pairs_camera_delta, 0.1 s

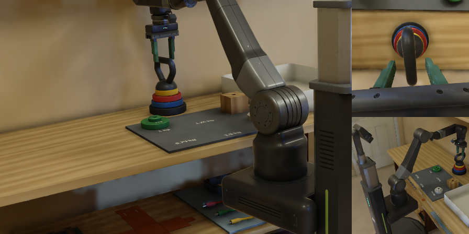R -43 -213 2073, 7 96 26, -84 20 -51, 55. Camera 1296, -7 -96 -26

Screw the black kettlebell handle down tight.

position x=+2 y=+15 z=+4
